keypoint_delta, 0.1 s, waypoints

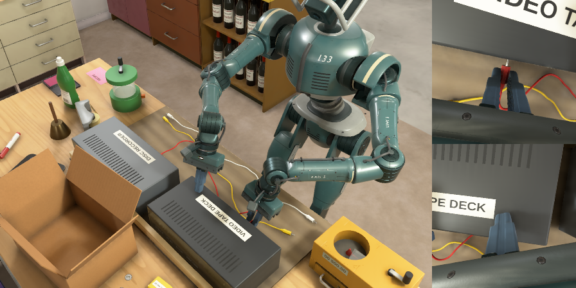R -73 1011 907, -19 92 -35, -88 0 47, 0. L 83 1072 825, -27 96 -6, -67 -15 73, 11. Base. Camera 1133, -1 68 74, 100 2 0

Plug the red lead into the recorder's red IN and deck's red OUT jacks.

R499516499507502503499503508 L494503495507500491493497507 B500501500
